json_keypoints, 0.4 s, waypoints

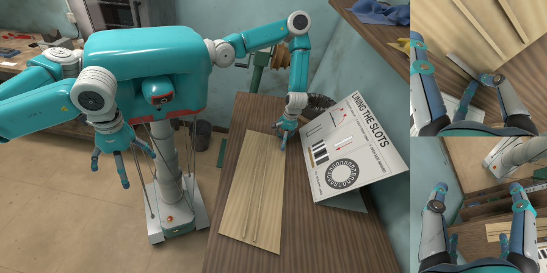R 401 -124 1185, 0 0 -100, 0 100 0, 126, tips 0 -73 123, 72 0 123, 0 72 123, -72 0 123. L 237 553 929, 1 4 -100, -58 -81 -4, 4, tips 0 8 123, 98 0 106, 0 -9 123, -101 0 104. Base. Camera 767 -35 1605, -66 24 -71, 31 95 3
{"right": {"points": [401.6, -123.8, 1304.6, 401.3, -197.2, 1184.8, 401.3, -51.1, 1184.4], "thumb": [0.0, -72.6, 123.2], "index": [72.4, 0.0, 123.3], "middle": [0.0, 72.4, 123.3], "ring": [-72.4, 0.0, 123.3]}, "left": {"points": [236.4, 548.0, 1048.9, 230.1, 543.3, 928.6, 244.3, 563.1, 929.5], "thumb": [0.0, 8.4, 123.4], "index": [98.3, 0.0, 106.4], "middle": [0.0, -9.4, 122.8], "ring": [-101.1, 0.0, 103.7]}, "base": [0.0, 0.0, 0.000]}

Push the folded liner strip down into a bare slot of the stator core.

{"right": {"points": [401.2, -123.9, 1304.6, 401.1, -197.0, 1184.7, 401.0, -50.9, 1184.6], "thumb": [0.0, -72.5, 123.2], "index": [72.3, 0.0, 123.3], "middle": [0.0, 72.3, 123.3], "ring": [-72.3, 0.0, 123.3]}, "left": {"points": [234.4, 550.6, 1053.9, 228.4, 541.3, 933.6, 245.2, 564.7, 934.4], "thumb": [0.0, 12.1, 122.5], "index": [96.7, 0.0, 107.5], "middle": [0.0, -10.3, 123.4], "ring": [-100.8, 0.0, 103.9]}, "base": [-0.2, 0.1, 0.001]}
